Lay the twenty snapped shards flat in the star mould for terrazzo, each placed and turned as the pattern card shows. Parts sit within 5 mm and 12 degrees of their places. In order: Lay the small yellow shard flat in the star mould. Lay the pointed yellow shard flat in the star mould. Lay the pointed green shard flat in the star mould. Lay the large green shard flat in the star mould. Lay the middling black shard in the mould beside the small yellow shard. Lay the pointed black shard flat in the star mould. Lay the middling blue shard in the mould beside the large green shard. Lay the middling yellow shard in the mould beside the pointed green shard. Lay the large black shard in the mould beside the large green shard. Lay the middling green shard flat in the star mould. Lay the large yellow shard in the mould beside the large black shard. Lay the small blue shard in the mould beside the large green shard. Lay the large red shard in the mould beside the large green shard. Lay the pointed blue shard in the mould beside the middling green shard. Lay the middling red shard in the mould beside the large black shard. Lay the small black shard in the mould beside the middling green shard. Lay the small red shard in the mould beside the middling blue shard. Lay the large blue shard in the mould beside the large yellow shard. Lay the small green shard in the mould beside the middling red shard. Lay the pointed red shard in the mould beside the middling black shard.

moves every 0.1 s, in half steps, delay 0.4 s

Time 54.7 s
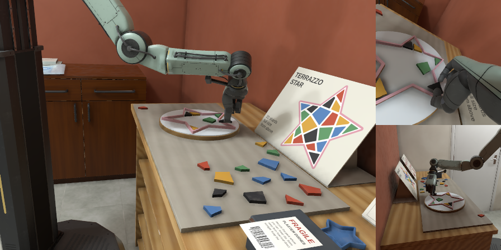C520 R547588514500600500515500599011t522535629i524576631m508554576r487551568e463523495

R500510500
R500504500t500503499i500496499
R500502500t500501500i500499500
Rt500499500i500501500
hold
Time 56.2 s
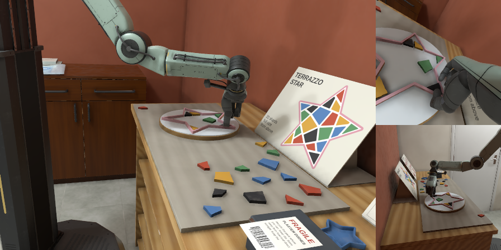C520 R547591514500600500516500599015t522532629i523581631m508551587r487548577e463524495

R458458496500510500500t500497500
R445466496500512500500
R445474496498514501500
R460486497500510503500
R479496498501504502500
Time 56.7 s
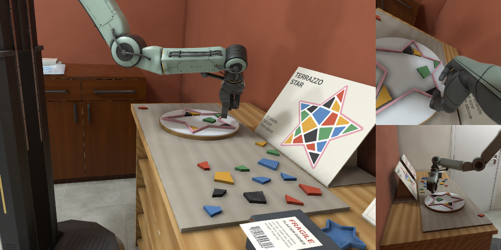C520 R543582514500600500520500598020t522529629i523583631m508553589r487548580e459526495

R493500500501502502500
hold
R500500500
hold
hold
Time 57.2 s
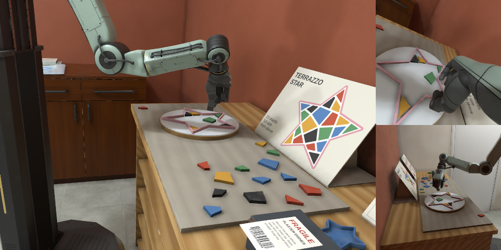C520 R533577513501600500528500596021t522529629i522584631m508553589r487548580e446534496

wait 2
B500500497
B500500492
B500500485
B500500479
R500500497 B500500474
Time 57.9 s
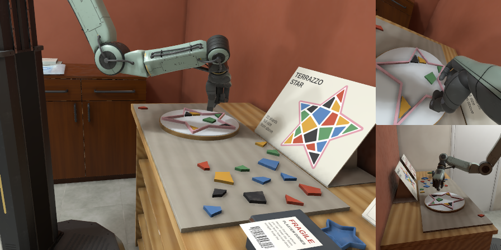C520 R533577513500600500529500596021t522529629i522584631m508553589r487548580e445534496

B500500469
B500500463
B500500458
B500500454
R499500498 B500500450
